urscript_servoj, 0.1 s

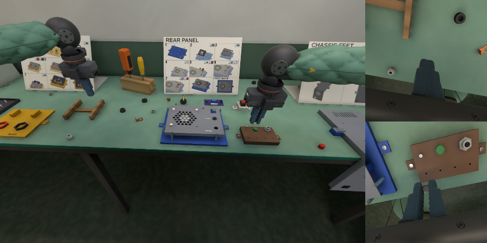R joints 112 59 -106 131 -80 85 -111, 577 -236 105, 0 0 -100, 0 -100 0, 10. L joints 111 69 -102 116 100 -93 47, 660 402 149, 0 0 -100, 0 -100 0, 0. Torso joints 482. Base. Head 3 41. Camera 144 6 469, 75 4 -66, 5 -100 0
servoj([1.9504, 1.0333, -1.8562, 2.2795, -1.4046, 1.4807, -1.9310]) # right
rq_move(232) # right
servoj([1.9428, 1.2129, -1.7873, 2.0306, 1.7404, -1.6278, 0.8132]) # left
rq_move(255) # left
set_torso([0.482])
set_base([0.000, 0.000, 0.0000])
set_head([0.0524, 0.7164])

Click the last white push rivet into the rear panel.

servoj([1.9327, 0.9326, -1.8362, 2.2661, -1.3952, 1.4539, -1.8473]) # right
rq_move(254) # right
servoj([1.9429, 1.2139, -1.7872, 2.0320, 1.7402, -1.6272, 0.8135]) # left
set_head([0.0544, 0.7161])
